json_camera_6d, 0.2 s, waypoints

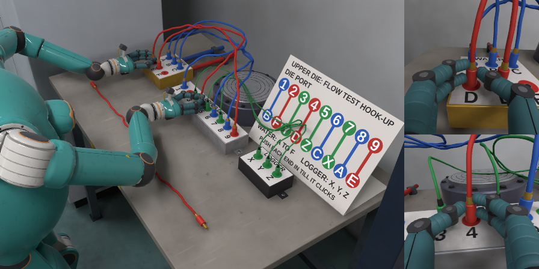R -8 -125 1547, 87 -29 39, 49 57 -66, 8, tips 0 -15 144, 12 8 146, -12 11 146. L -199 -303 1761, 85 -29 44, 53 55 -64, 8, tips 0 14 144, 12 -10 145, -12 -13 146. Base. Camera 1830, 0 -77 -64
{"right": {"position": [-0.008, -0.125, 1.547], "rotation": [0.029, -0.768, -0.640, 0.489, 0.569, -0.661], "gripper": 0.008, "thumb": [0.000, -0.015, 0.144], "index": [0.012, 0.008, 0.146], "middle": [-0.012, 0.011, 0.146]}, "left": {"position": [-0.199, -0.303, 1.761], "rotation": [0.060, -0.781, -0.622, 0.527, 0.554, -0.644], "gripper": 0.008, "thumb": [0.000, 0.014, 0.144], "index": [0.012, -0.010, 0.145], "middle": [-0.012, -0.013, 0.146]}, "base": [0.000, 0.000, 0.000]}

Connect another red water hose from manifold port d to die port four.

{"right": {"position": [-0.008, -0.124, 1.549], "rotation": [0.032, -0.772, -0.635, 0.488, 0.566, -0.664], "gripper": 0.000, "thumb": [0.000, 0.007, 0.132], "index": [0.012, -0.010, 0.137], "middle": [-0.012, -0.007, 0.137]}, "left": {"position": [-0.199, -0.301, 1.763], "rotation": [0.071, -0.782, -0.619, 0.524, 0.557, -0.644], "gripper": 0.000, "thumb": [0.000, -0.009, 0.132], "index": [0.012, 0.008, 0.137], "middle": [-0.012, 0.006, 0.138]}, "base": [0.000, 0.000, 0.000]}
